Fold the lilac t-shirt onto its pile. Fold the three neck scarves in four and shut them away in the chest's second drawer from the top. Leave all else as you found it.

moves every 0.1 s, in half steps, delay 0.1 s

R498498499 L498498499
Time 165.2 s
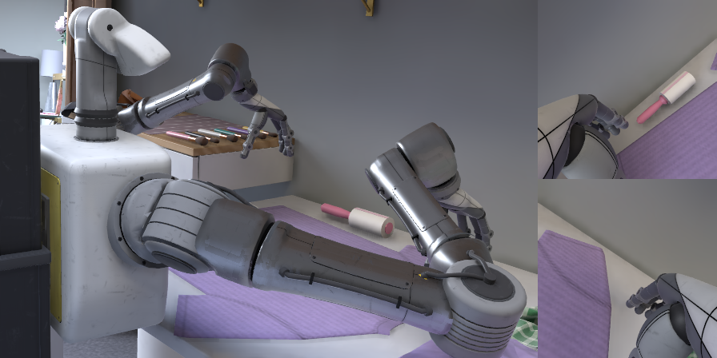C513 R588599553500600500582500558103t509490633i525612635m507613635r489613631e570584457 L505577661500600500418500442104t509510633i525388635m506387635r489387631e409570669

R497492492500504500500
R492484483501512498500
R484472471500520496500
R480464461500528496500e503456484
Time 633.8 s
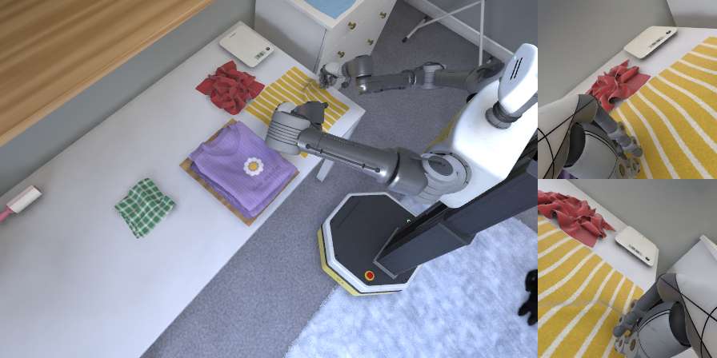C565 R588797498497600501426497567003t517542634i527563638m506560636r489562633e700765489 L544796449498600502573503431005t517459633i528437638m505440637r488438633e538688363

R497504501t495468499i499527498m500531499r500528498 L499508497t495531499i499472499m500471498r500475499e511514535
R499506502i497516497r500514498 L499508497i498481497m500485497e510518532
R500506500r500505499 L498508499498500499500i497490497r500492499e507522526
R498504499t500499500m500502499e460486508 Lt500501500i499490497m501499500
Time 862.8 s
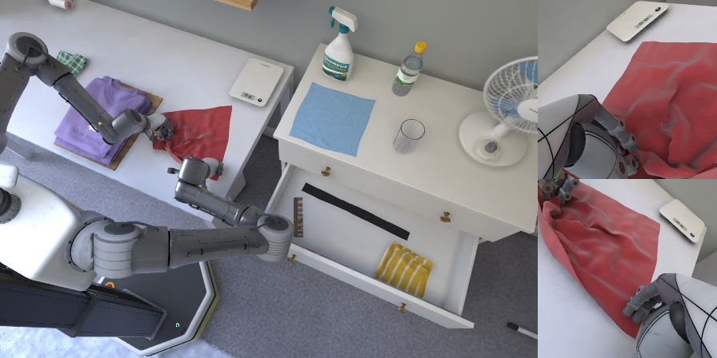C566 R426797381492597477526525593072t511507634i525595635m507595635r489596631e486729302 L379796427493599488456486412001t517457633i526437636m506442633r489435632e299690432

Rm500502501 Lt499505500i499496499m500494500r500495499
Li500501499
Li500501500
Ri501500500 Lt500499500
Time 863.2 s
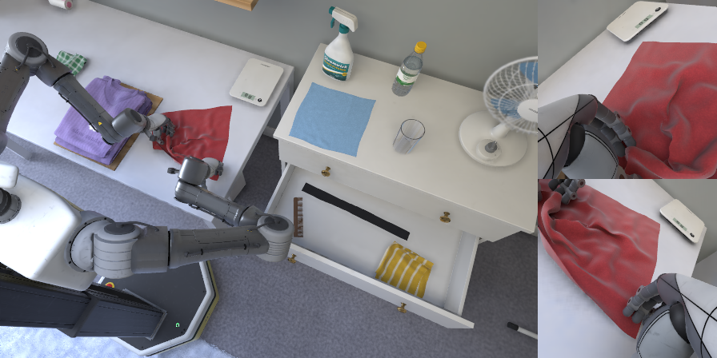C566 R426797381493597477526525593072t511507634i525595635m507595635r489596631e486729303 L379796427493599488456486412031t515473634i525426635m506426635r489425631e299690432

L497502497
L499500499
hold
Rm499503500 L497502500
L497502500
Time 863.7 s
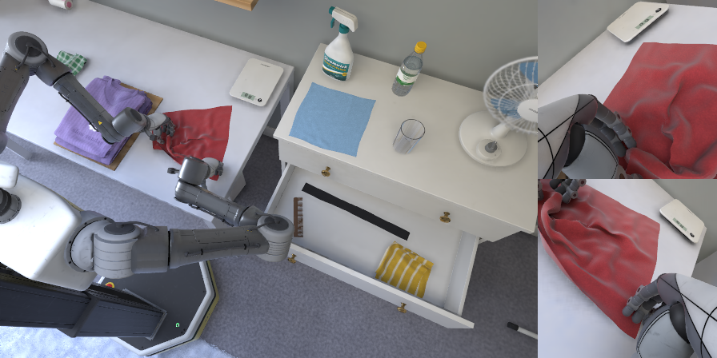C566 R426797381493597477526525593071t511507634i525595635m507595635r489596631e486729303 L380795428493599488456486412031t515473634i525426635m506426635r489425631e300689432

L497500497
L497500497
L499502499
Ri499500500m500502501 L499502499
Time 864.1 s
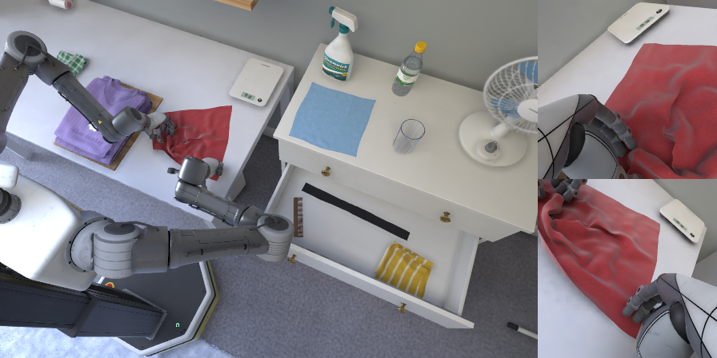C566 R426797381492597477526525593072t511507634i525595635m506595635r489596631e486729303 L380794428493599488456486412031t515473634i525426635m506426635r489425631e299688432

L497502497
hold
hold
R499496496i501500500 L495494497t500502500i500498500m500498500r500498500
R500480497 L495484497t499506500i500495500m500494500r500494500
